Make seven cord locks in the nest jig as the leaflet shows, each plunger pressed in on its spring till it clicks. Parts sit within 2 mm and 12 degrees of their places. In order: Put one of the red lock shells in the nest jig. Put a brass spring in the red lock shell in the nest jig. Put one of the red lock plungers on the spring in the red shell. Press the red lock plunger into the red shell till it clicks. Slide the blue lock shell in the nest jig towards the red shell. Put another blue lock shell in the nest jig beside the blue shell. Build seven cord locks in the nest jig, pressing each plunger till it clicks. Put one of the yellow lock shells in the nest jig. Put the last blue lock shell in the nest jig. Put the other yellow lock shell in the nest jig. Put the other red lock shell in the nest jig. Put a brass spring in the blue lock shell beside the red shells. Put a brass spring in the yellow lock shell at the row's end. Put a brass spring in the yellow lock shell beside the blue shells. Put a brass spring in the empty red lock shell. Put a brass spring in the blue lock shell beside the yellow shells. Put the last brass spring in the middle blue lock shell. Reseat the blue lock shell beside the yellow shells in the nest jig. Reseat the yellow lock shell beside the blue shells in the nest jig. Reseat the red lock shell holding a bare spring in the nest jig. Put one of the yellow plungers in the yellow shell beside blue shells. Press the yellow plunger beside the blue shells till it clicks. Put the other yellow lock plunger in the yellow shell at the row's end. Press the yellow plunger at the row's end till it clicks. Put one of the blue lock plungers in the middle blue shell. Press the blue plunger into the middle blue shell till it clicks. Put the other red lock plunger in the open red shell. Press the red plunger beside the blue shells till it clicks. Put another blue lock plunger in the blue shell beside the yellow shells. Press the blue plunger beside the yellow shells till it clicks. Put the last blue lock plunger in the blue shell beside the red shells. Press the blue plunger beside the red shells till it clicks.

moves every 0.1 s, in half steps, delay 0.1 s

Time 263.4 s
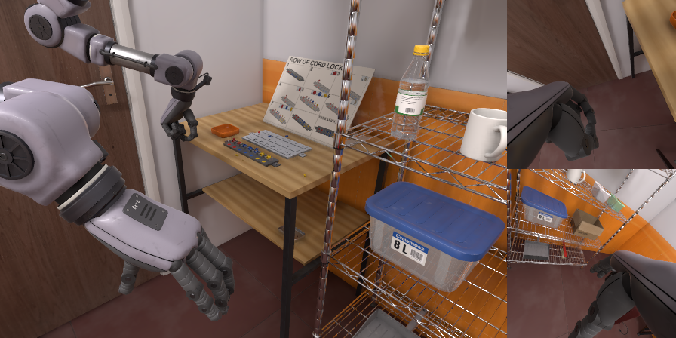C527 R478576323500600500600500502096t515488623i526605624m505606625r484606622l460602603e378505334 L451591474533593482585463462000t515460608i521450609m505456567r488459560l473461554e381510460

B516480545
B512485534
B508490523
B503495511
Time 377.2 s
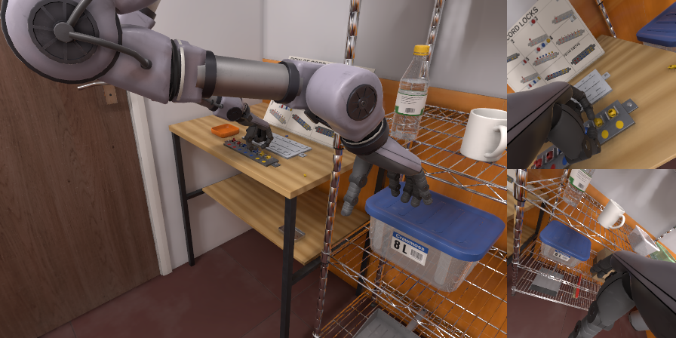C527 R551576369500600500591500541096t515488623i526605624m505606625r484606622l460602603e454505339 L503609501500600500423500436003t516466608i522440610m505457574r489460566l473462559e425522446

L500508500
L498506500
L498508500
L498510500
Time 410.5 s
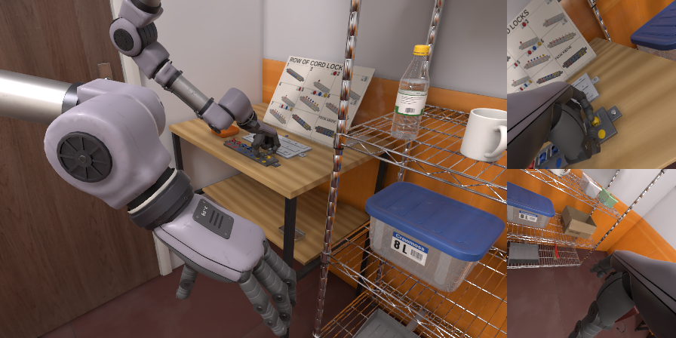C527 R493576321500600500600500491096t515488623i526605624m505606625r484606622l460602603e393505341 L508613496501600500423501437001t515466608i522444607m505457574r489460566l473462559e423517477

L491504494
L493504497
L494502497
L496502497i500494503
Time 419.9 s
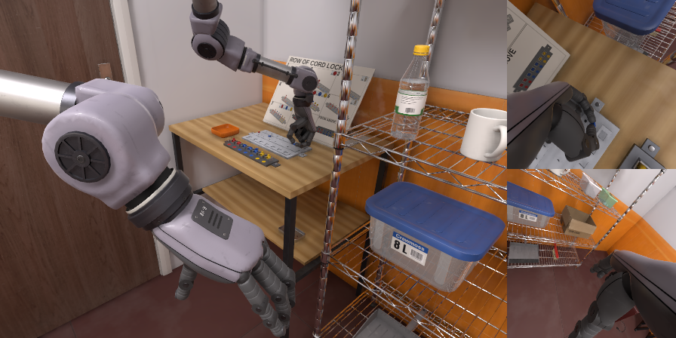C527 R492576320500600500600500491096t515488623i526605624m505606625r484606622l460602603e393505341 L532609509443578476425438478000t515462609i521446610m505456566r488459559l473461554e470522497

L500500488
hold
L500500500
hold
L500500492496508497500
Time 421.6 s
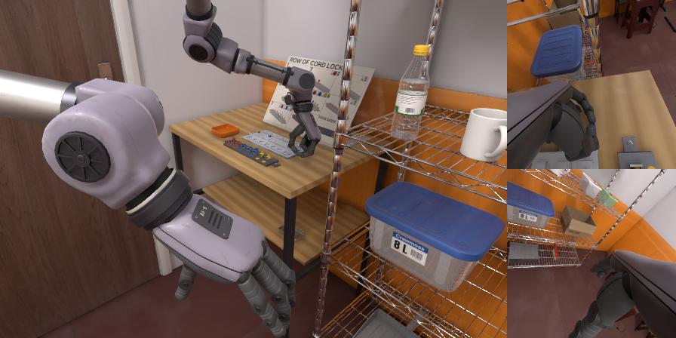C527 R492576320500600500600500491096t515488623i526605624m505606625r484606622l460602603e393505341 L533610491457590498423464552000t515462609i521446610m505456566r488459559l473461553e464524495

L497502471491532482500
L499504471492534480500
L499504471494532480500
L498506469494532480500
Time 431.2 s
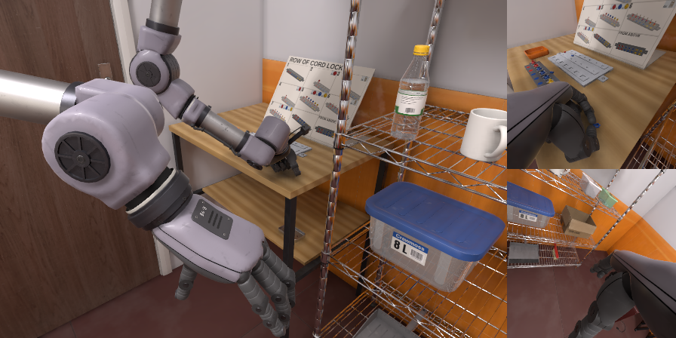C527 R492576320500600500600500491096t515488623i526605624m505606625r484606622l460602603e393505341 L531616474550587504526490404000t515463609i521447611m505457568r489459560l473462554e443534443

L487478516519522508500
L486482518523526508500
L485486517524526511500
L485488517526526511500
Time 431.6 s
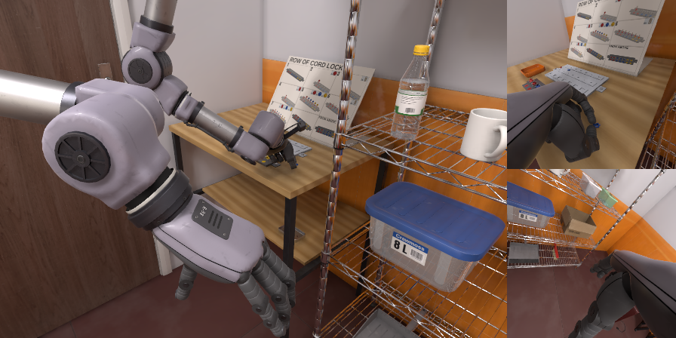C527 R492576320500600500600500491096t515488623i526605624m505606625r484606622l460602603e393505341 L528610477545589509510506401000t515463609i521447610m505457568r488459560l473462554e438532445

L485490517526526511500
L482492519525528509500
L484492519525528509500
L482494519524526511500
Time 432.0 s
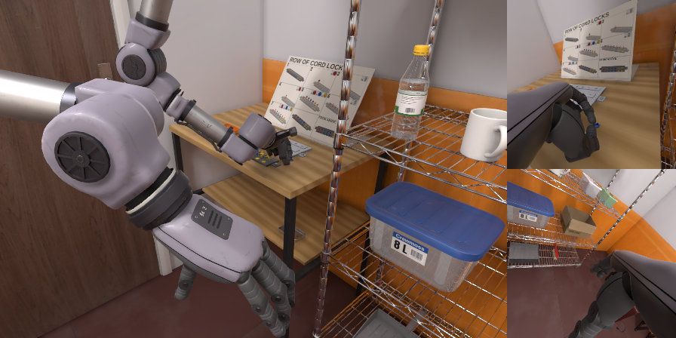C527 R492575320500600500600500491096t515488623i526605624m505606625r484606622l460602603e393505341 L525608481541589518489524404000t515463609i521447610m505457568r488459560l473462554e433530450

L485494517524526511500
L485494517525526509500
L484494519527528509500
L482496519524528511500
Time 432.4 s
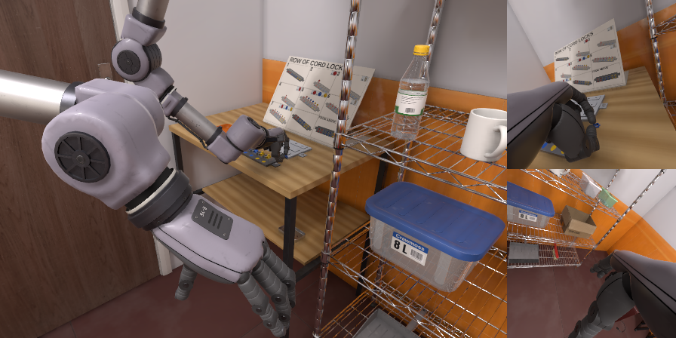C527 R492575320500600500600500491096t515488623i526605624m505606625r484606622l460602603e393505341 L522607485539589525472538412000t515463609i521447610m505457568r488459560l473462554e431528454

L485496517524526511500
L482496519524526511500
L485496517525526509500
L482496519524528511500
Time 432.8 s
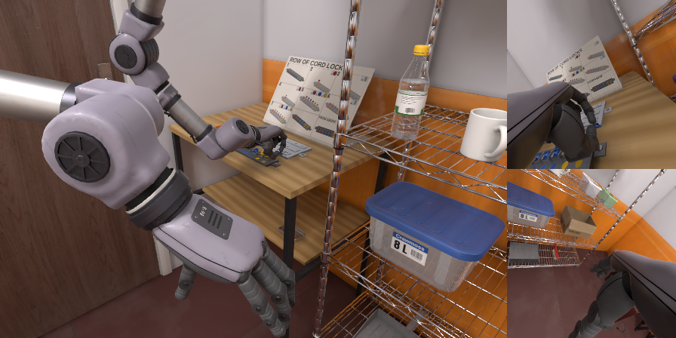C527 R492576320500600500600500491096t515488623i526605624m505606625r484606622l460602603e393505341 L519606489538586534453549427000t515463609i521447610m505457568r488459560l473462554e428525460

L482498519524526511500
L482496519524526511500
L485496517524526511500
L482498519524528511500
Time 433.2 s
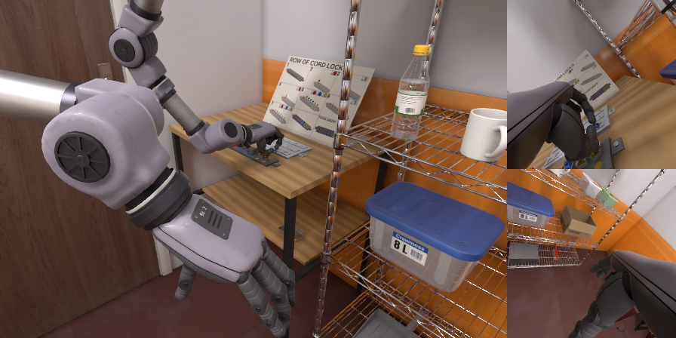C527 R492576320500600500600500491096t515488623i526605624m505606625r484606622l460602603e393505341 L515605493539582542436557448000t515463609i521447610m505457568r488459560l473462554e425522468

L482498519522528510500
L482498519522526510500
L484498519524526511500
L482498519525526509500
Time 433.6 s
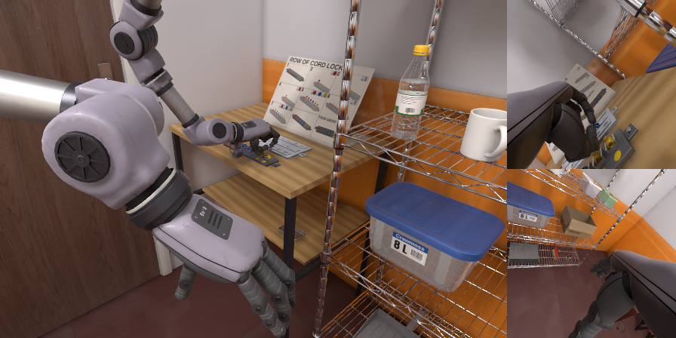C527 R492576320500600500600500491096t515488623i526605624m505606625r484606622l460602603e393505341 L511604497541577548424558472000t515463609i521447610m505457568r488459560l473462554e424518475

L482498519524528511500
L482500519524526511500
L482498519524526511500
L482498519524528511500
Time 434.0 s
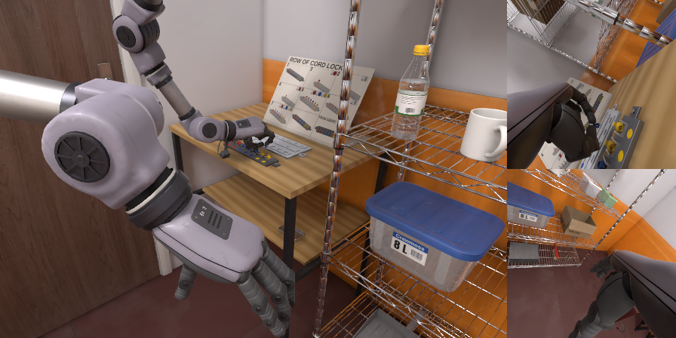C527 R492576320500600500600500491096t515488623i526605624m505606625r484606622l460602603e393505341 L508604501546571554417555498000t515463609i521447610m505457568r488459560l473462554e424515482

L482498521524526511500
L484500521524526511500
L482500519524526511500
L482500521524528511500
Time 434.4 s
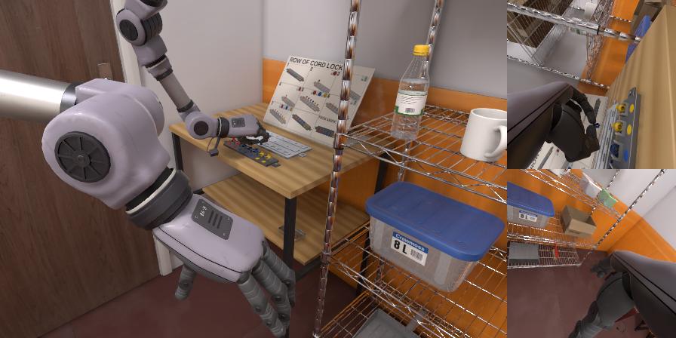C527 R492576320500600500600500491096t515488623i526605624m505606625r484606622l460602603e393505341 L505603506551565557415547523000t515463609i521447610m505457568r488459560l473462554e425511489

L482498521524528511500
L482498521524526511500
L482500519524526511500
L482500519524526511500
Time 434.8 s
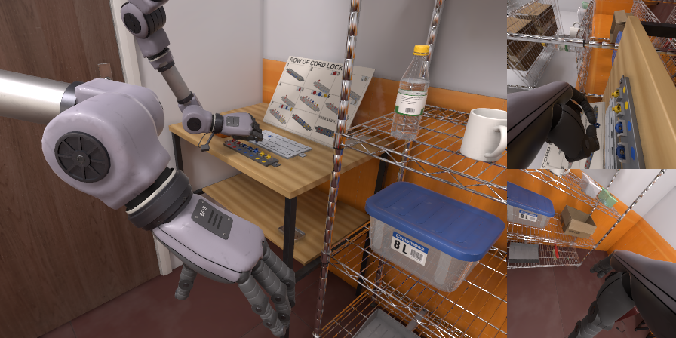C527 R492576320500600500600500491096t515488623i526605624m505606625r484606622l460602603e393505341 L501603510558558557419534547000t515463609i521447610m505457568r488459560l473462554e426507495

L484498519522524510500
L486498518521522508500
L487500514515516507500
L492500511511512506500
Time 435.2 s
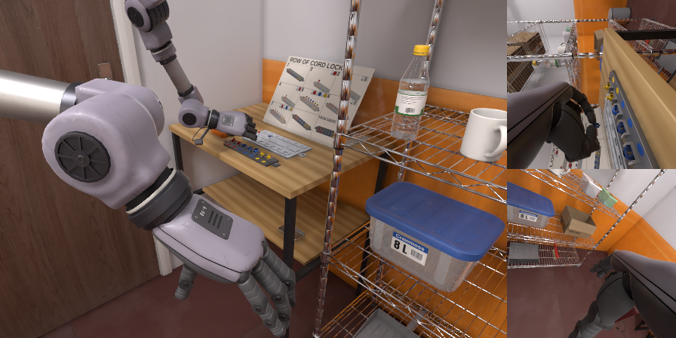C527 R492576320500600500600500491096t515488623i526605624m505606625r484606622l460602603e393505341 L498602514564553556427520565000t515463609i521447610m505457568r488459560l473462554e428503500

L495500505507506503500
hold
L500502500500502500500
L500500500
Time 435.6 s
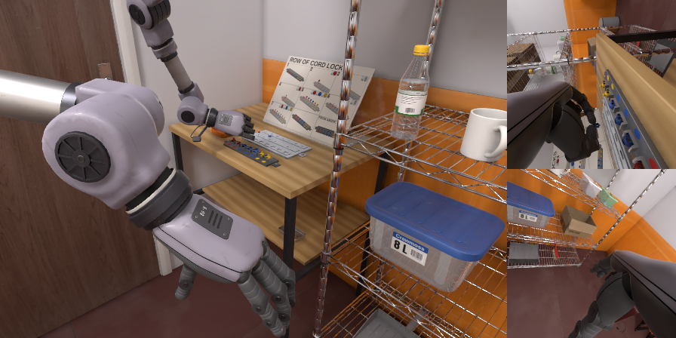C527 R492576320500600500600500491096t515488623i526605624m505606625r484606622l460602603e393505341 L497602515566551555430514570000t515463609i521447610m505457568r488459560l473462554e428502502

L500500500500500500500
hold
L500502500
L502508500
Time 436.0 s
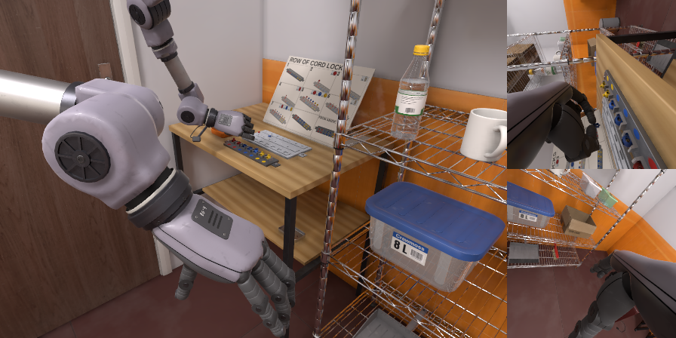C527 R492576320500600500600500491096t515488623i526605624m505606625r484606622l460602603e393505341 L497602515566551555431514571000t515463609i521447610m505457568r488459560l473462554e428502502

L502518500
L500522498
L500522500
L500518500
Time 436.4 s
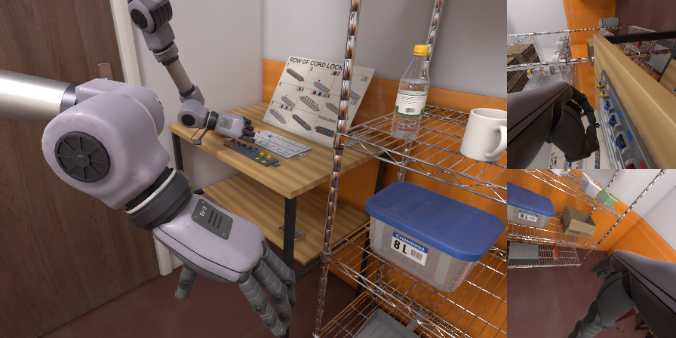C527 R492576320500600500600500491096t515488623i526605624m505606625r484606622l460602603e393505341 L497605515566551555431514571000t515463609i521447610m505457568r488459560l473462554e429505500

L500516500
L500512500
L500508500
hold
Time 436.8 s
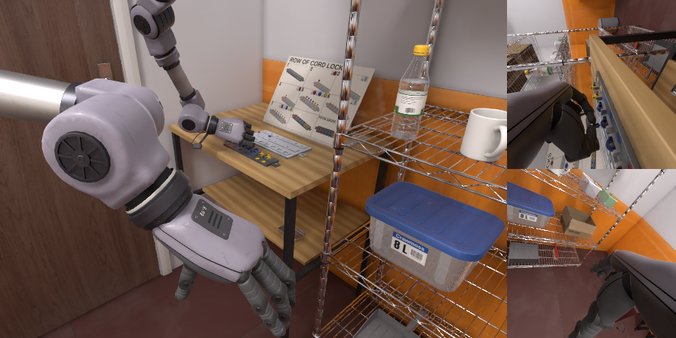C527 R492576320500600500600500491096t515488623i526605624m505606625r484606622l460602603e393505341 L497609515566551555431514571000t515463609i521447610m505457568r488459560l473462554e431508498

hold
hold
L500500500500498500500
L500500500500496500500
hold
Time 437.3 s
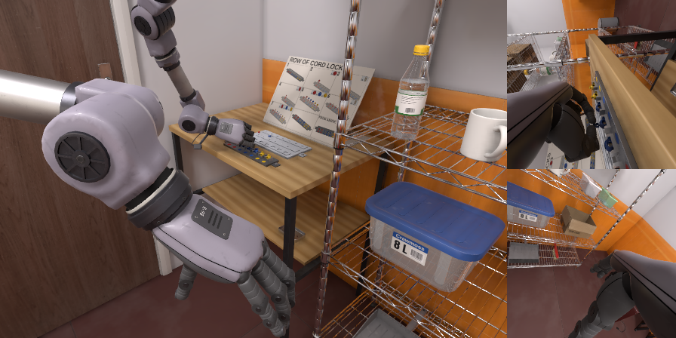C527 R492576320500600500600500491096t515488623i526605624m505606625r484606622l460602603e393505341 L497609515566551555430514570000t515463609i521447610m505457568r488459560l473462554e431508498

hold
hold
hold
L500502500
L500504500
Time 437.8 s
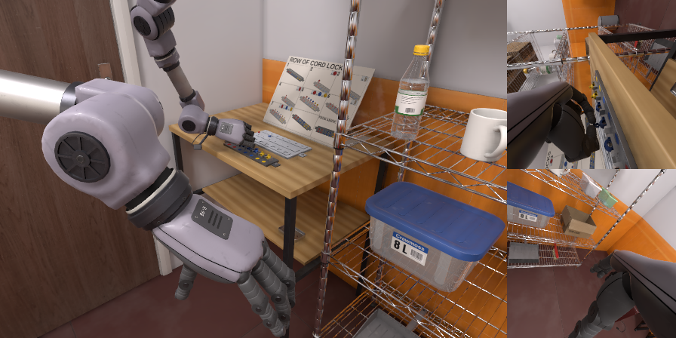C527 R492576320500600500600500491096t515488623i526605624m505606625r484606622l460602603e393505341 L497609515565551556429514570000t515463609i521447610m505457568r488459560l473462554e431508498

L500506500
hold
L500504500t501497498
Lt500499500i500501500
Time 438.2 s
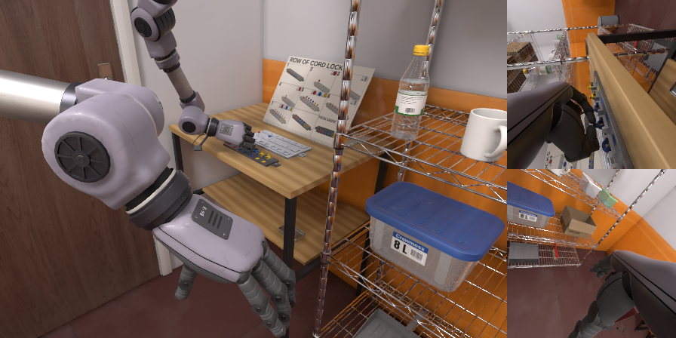C527 R492576320500600500600500491096t515488623i526605624m505606625r484606622l460602603e393505341 L497610515565551556430514570000t515463609i521447610m505457568r488459560l473462554e432509497

Lt500501500i500499500
hold
Lt500502500i500498500
Li500498500
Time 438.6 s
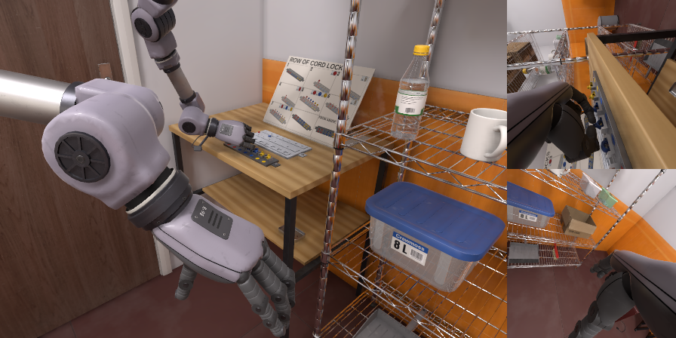C527 R492576320500600500600500491096t515488623i526605624m505606625r484606622l460602603e393505341 L497610515565551556429514570000t515464609i521446610m505457568r488459560l473462554e432510497

Lt500504500i500494500m500500503r500501503l500501502
Lm500500505r500501504l500501504
Lt500501499i500496499m500500505r500501504
Lt501499499r500500503l500500503
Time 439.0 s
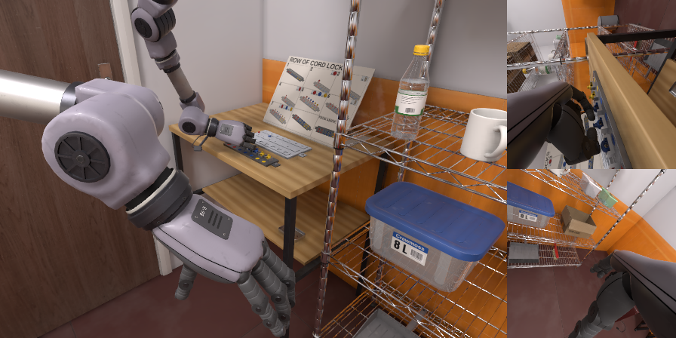C527 R492576320500600500600500491096t515488623i526605624m505606625r484606622l460602603e393505341 L497610515565551556429514570004t515468609i522441610m505457572r489460564l473463558e432510497

Lm500500502
hold
hold
L500486500500498500500
L500472500496494501500
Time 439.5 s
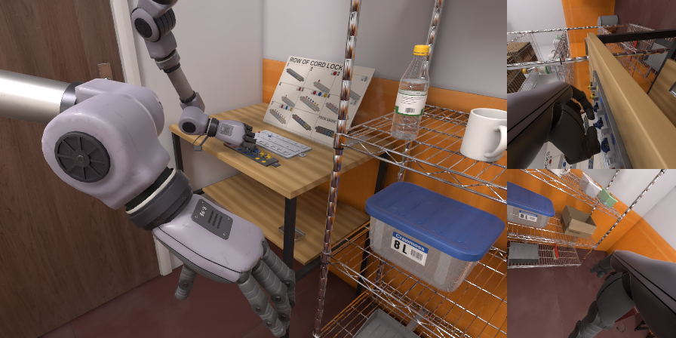C527 R492576320500600500600500491096t515488623i526605624m505606625r484606622l460602603e393505341 L497610515565551556429514569003t516466608i522440609m505457574r489460566l473462559e432510497

L498464500485484503500
L498466498475472503500
L498472498467460504500
L498478498460454505500
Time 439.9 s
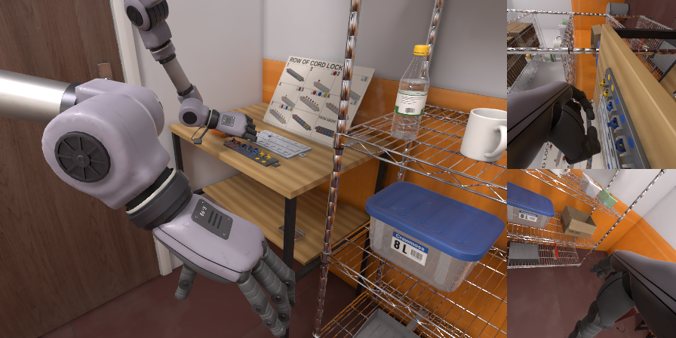C527 R492576320500600500600500491096t515488623i526605624m505606625r484606622l460602603e393505341 L496604515555560558420520556003t516466608i522440609m505457574r489460566l473462559e427503500

L498482498456450506500
L498486500456450506500
L498492500458450506500
L498494500458450506500
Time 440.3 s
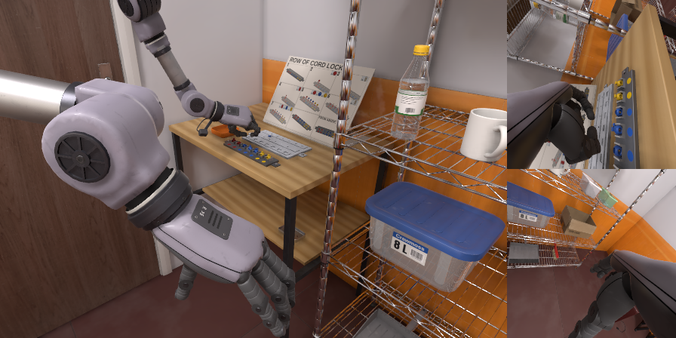C527 R492576320500600500600500491096t515488623i526605624m505606625r484606622l460602603e393505341 L495601515532580551405527517003t516466608i522440609m505457574r489460566l473462559e422497501

L498498502456450506500
L497500504458450506500
L497504504458450506500
L495510503458450506500
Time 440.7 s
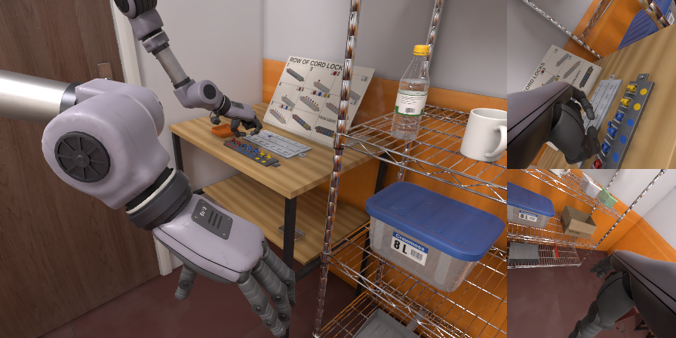C527 R492576320500600500600500491096t515488623i526605624m505606625r484606622l460602603e393505341 L494602514510596528407518469003t516466608i522440609m505457574r489460566l473462559e420495500

L495514503460454507500
L497518504464458505500
L497524504475468505500
L498524502483478503500
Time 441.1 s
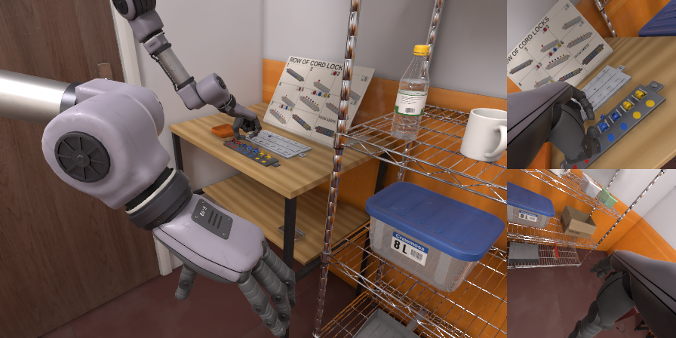C527 R492576320500600500600500491096t515488623i526605624m505606625r484606622l460602603e393505341 L493605514501600506418504442003t516466608i522440609m505457574r489460566l473462559e420496499

L500518500491488502500
L498510502
hold
hold
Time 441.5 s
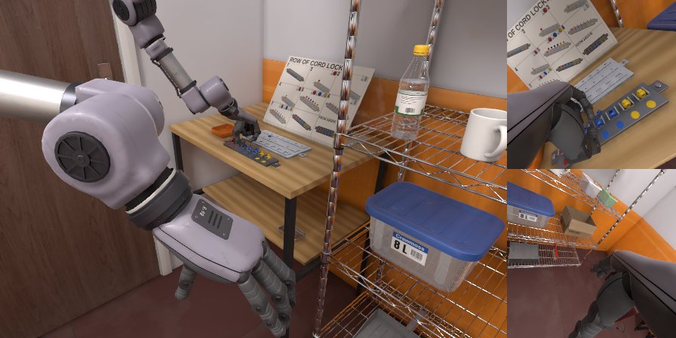C527 R492575320500600500600500491096t515488623i526605624m505606625r484606622l460602603e393505341 L492608514499600500423499436003t516466608i522440609m505457574r489460566l473462559e420500497

L502500500
hold
L500502500
L500508500
L500516500
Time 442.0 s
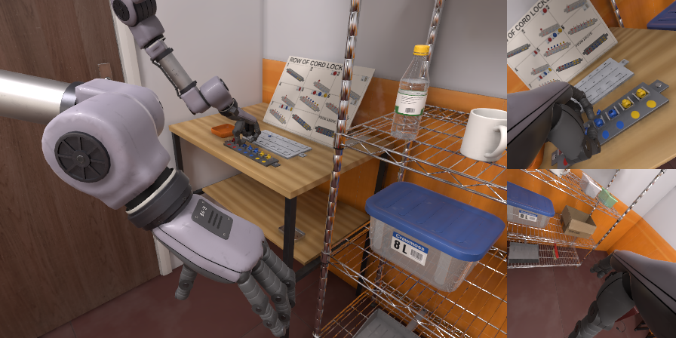C527 R492576320500600500600500491096t515488623i526605624m505606625r484606622l460602603e393505341 L492608514499600500423499436003t516466608i522440609m505457574r489460566l473462559e420500496

L500514500
L500508502
L500504502
L500506500
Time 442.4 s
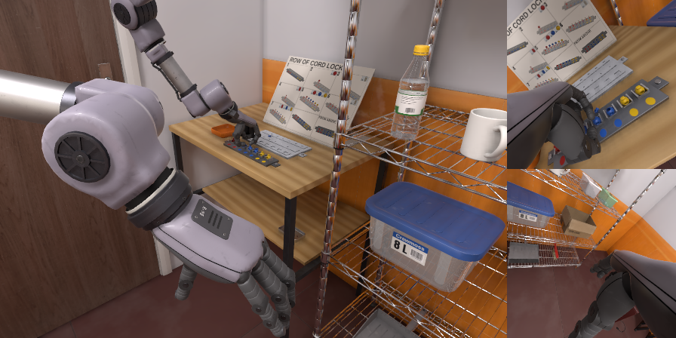C527 R492576320500600500600500491096t515488623i526605624m505606625r484606622l460602603e393505341 L492611514499600500423500436003t516466608i522440609m505457574r489460566l473462559e421502495

L498510500
L498512500
L498512500
L496516499i500499503
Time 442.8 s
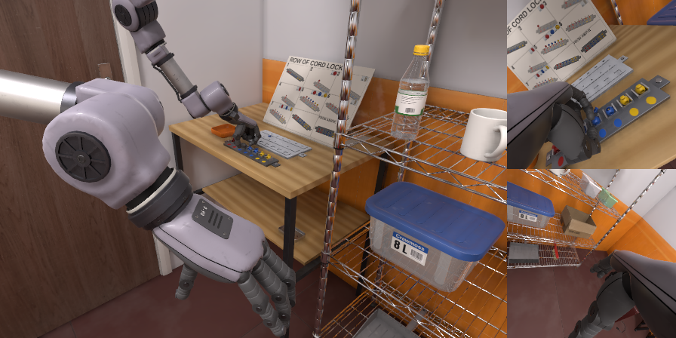C527 R493576321500600500600500491096t515488623i526605624m505606625r484606622l460602603e393505341 L493612514500600500423500436002t516466608i522442607m505457574r489460566l473462559e421503494

L494516499i500498504
L492518499i500497505
L493516497i500496506
Li500495507
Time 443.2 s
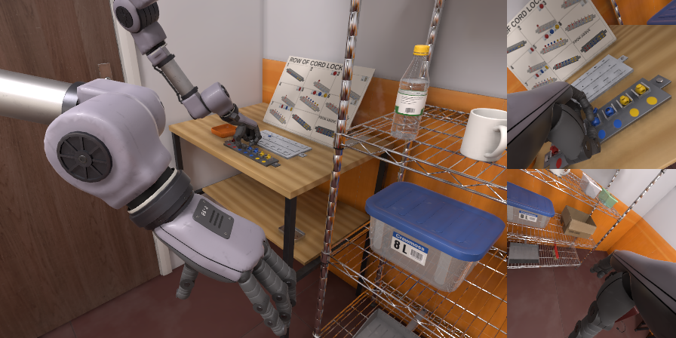C527 R493576321500600500600500491096t515488623i526605624m505606625r484606622l460602603e393505341 L493613514500600500423500436001t516466608i522444605m505457574r489460566l473462559e422504494

Li501493508
L491514496i501492509
L489510494
L489506492i501491510
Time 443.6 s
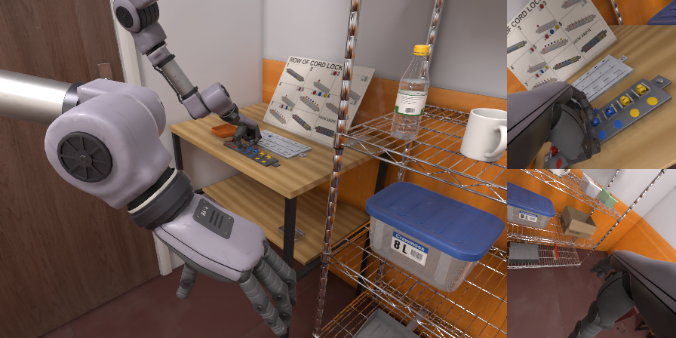C527 R493576321500600500600500491096t515488623i526605624m505606625r484606622l460602603e393505341 L493613514500600500423501436001t516466608i522444606m505457574r489460566l473462559e422504494

L489504492i501490509
L491502494
L493504495
L494502497
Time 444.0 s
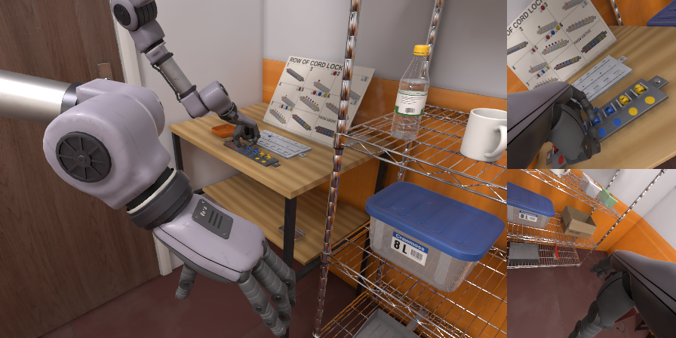C527 R492576321500600500600500491096t515488623i526605624m505606625r484606622l460602603e393505341 L492611513500600500423500436002t516466608i522440611m505457574r489460566l473462559e420502494

L496502497
L498502498i501495503
L498502498i501496501
L500500500i500497501
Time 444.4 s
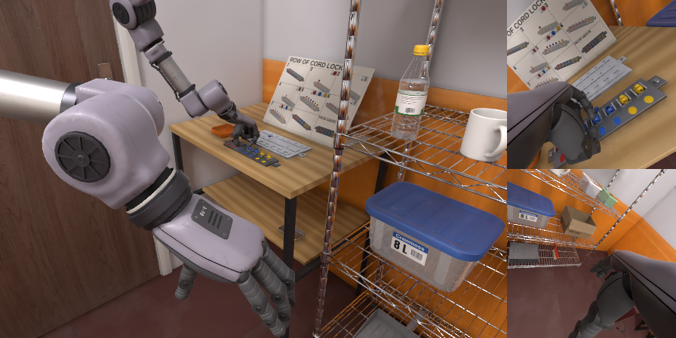C527 R492576320500600500600500491096t515488623i526605624m505606625r484606622l460602603e393505341 L491611513500600500423500436004t516466608i522438613m505457574r489460566l473462559e420502495

L500494500i500498500
L500488500i500500499
L500486500
L500488500i500504497
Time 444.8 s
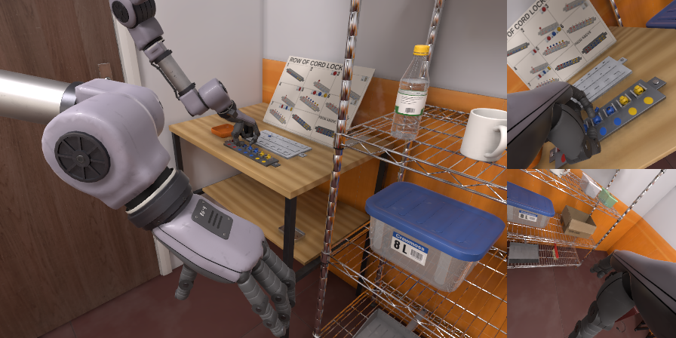C527 R492575320500600500600500491096t515488623i526605624m505606625r484606622l460602603e393505341 L491609513499600500423500436005t516466608i522436613m505457574r489460566l473462559e420501495

L500492500i500504497
hold
L500500500
hold
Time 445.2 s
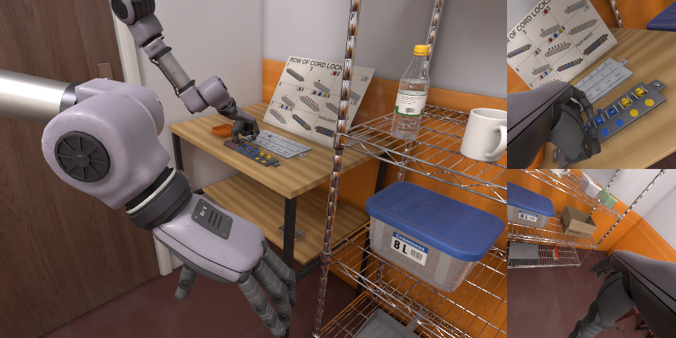C527 R492575320500600500600500491096t515488623i526605624m505606625r484606622l460602603e393505341 L491608513499600500423499436003t516466608i522440610m505457574r489460566l473462559e419499497

hold
L504506503
L507512505
L505514505
L502514502
